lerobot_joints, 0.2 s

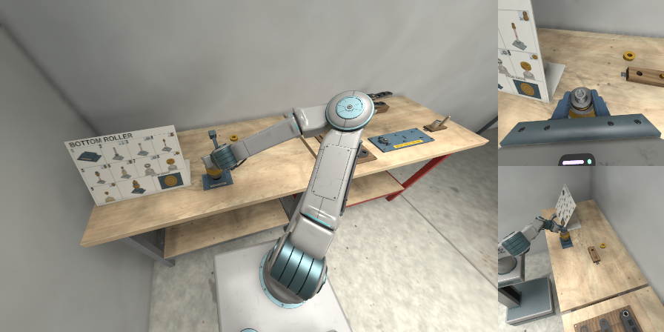R joints 45 53 85 135 58 -51 95, 538 175 168, 70 25 -67, 34 -94 1, 38. Torso joints 541. Base. Camera -1 132 700, 64 -15 -75, -23 -97 0
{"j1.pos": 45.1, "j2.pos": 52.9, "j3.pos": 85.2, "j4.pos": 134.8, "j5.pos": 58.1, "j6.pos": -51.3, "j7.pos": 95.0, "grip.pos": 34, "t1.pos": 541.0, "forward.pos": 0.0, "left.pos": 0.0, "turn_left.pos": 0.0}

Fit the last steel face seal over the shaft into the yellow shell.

{"j1.pos": 45.2, "j2.pos": 52.8, "j3.pos": 85.3, "j4.pos": 134.6, "j5.pos": 59.0, "j6.pos": -50.8, "j7.pos": 94.6, "grip.pos": 43, "t1.pos": 540.8, "forward.pos": 0.0, "left.pos": 0.0, "turn_left.pos": 0.0}
